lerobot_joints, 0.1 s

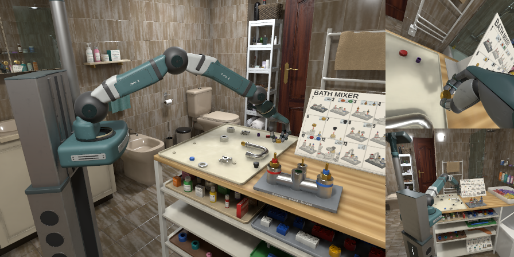R joints -7 58 63 22 0, 798 112 944, 0 0 -100, 99 13 0, 19, tips 15 30 124, 24 64 125, 7 64 125. Torso joints 671. Base. Camera 358 -923 1359, 6 95 -31, 100 -8 -4
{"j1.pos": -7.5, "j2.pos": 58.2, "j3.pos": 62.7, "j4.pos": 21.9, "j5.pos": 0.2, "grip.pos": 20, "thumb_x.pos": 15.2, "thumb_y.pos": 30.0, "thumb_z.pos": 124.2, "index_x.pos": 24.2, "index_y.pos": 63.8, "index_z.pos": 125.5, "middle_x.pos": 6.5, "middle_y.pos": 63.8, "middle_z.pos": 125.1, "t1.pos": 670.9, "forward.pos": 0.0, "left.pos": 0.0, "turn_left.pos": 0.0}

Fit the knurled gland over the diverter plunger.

{"j1.pos": -3.4, "j2.pos": 55.0, "j3.pos": 65.9, "j4.pos": 22.3, "j5.pos": 0.2, "grip.pos": 4, "thumb_x.pos": 16.0, "thumb_y.pos": 42.3, "thumb_z.pos": 121.1, "index_x.pos": 22.9, "index_y.pos": 56.3, "index_z.pos": 123.4, "middle_x.pos": 6.3, "middle_y.pos": 57.9, "middle_z.pos": 123.0, "t1.pos": 670.9, "forward.pos": -0.1, "left.pos": 0.0, "turn_left.pos": 0.0}
